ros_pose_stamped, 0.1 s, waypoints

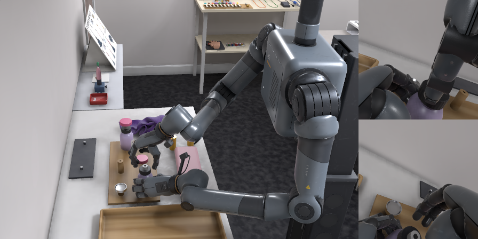R 519 -3 128, 1 -1 -100, 97 -26 1, 48, tips 17 14 124, 26 78 125, 6 79 125, -13 41 62. L 518 -2 53, 36 -77 -53, -91 -42 -1, 46, tips 17 -15 123, 26 -77 125, 6 -79 125, -15 -74 121. Base. Camera 438 1154 1002, -2 -86 -51, -100 1 2
right_pose: {position: {x: 0.5189, y: -0.0031, z: 0.1276}, orientation: {x: 0.794, y: 0.608, z: 0.001, w: 0.007}}
right_gripper: {position: 0.0480}
right_thumb: {thumb_x: 0.0172, thumb_y: 0.0144, thumb_z: 0.1237}
right_index: {index_x: 0.0264, index_y: 0.0785, index_z: 0.1248}
right_middle: {middle_x: 0.0056, middle_y: 0.0793, middle_z: 0.1248}
right_ring: {ring_x: -0.0132, ring_y: 0.0407, ring_z: 0.0619}
left_pose: {position: {x: 0.5183, y: -0.0021, z: 0.0535}, orientation: {x: 0.735, y: -0.473, z: 0.410, w: 0.259}}
left_gripper: {position: 0.0463}
left_thumb: {thumb_x: 0.0167, thumb_y: -0.0152, thumb_z: 0.1234}
left_index: {index_x: 0.0263, index_y: -0.0772, index_z: 0.1247}
left_middle: {middle_x: 0.0056, middle_y: -0.0788, middle_z: 0.1248}
left_ring: {ring_x: -0.0150, ring_y: -0.0739, ring_z: 0.1210}
base: {forward: 0.0000, left: 0.0000, turn_left: 0.000}

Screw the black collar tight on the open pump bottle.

right_pose: {position: {x: 0.5165, y: -0.0035, z: 0.1255}, orientation: {x: 0.478, y: 0.878, z: -0.004, w: 0.003}}
right_gripper: {position: 0.0482}
right_thumb: {thumb_x: 0.0165, thumb_y: 0.0139, thumb_z: 0.1237}
right_index: {index_x: 0.0269, index_y: 0.0788, index_z: 0.1248}
right_middle: {middle_x: 0.0056, middle_y: 0.0791, middle_z: 0.1252}
right_ring: {ring_x: -0.0135, ring_y: 0.0402, ring_z: 0.0658}
left_pose: {position: {x: 0.5177, y: -0.0025, z: 0.0506}, orientation: {x: 0.736, y: -0.474, z: 0.407, w: 0.262}}
left_gripper: {position: 0.0320}
left_thumb: {thumb_x: 0.0188, thumb_y: -0.0485, thumb_z: 0.1145}
left_index: {index_x: 0.0253, index_y: -0.0583, index_z: 0.1206}
left_middle: {middle_x: 0.0056, middle_y: -0.0677, middle_z: 0.1221}
left_ring: {ring_x: -0.0149, ring_y: -0.0705, ring_z: 0.1200}
base: {forward: -0.0001, left: 0.0000, turn_left: 0.001}
